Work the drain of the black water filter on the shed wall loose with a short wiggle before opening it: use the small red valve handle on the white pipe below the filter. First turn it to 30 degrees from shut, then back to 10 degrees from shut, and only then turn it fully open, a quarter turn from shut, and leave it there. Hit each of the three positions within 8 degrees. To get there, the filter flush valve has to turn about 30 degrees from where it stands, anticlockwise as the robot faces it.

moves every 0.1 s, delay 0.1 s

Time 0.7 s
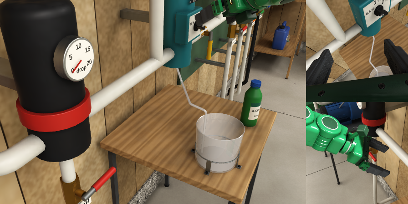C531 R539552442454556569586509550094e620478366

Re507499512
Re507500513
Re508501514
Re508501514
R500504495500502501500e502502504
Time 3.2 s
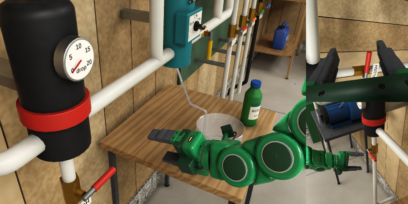C531 R498617385424528558536593502070e571534348

R470524484491495513500e475534475
R473521487492495511500e479530479
R479514491493496508500e485523482
R486510494495498505500e491516486
R494504498e496508493
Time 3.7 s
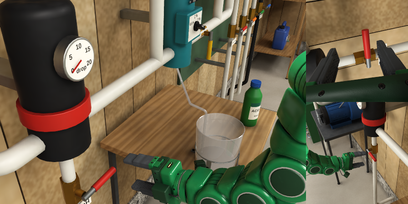C531 R486627378416521550519598491070e561548337

Re499503498
R501500501500499500500
hold
hold
R493505504501500502491e494512494
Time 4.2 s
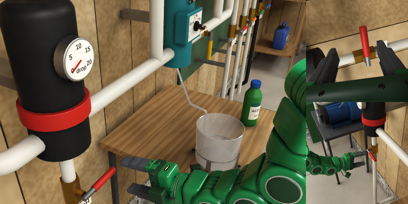C531 R485628378415521549518598490070e561549337

R485510509502500504482e488524492
R479515513504500506500e483534498
R474514515505500507492e482539502
R472512516505500508500e483538508
R475509515504500508496
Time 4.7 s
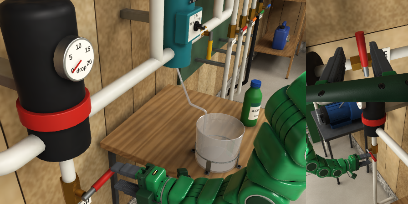C531 R473635385414508550508600496044e553566337

R480502511503500507500
R488501508503500505500
R493498504
hold
hold
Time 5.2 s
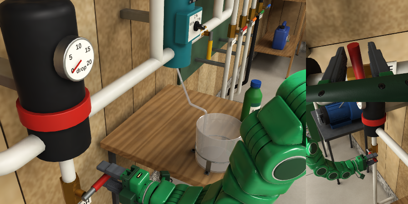C531 R467636388413500550500600500040e549573341

R500500500500500500460
hold
hold
hold
hold
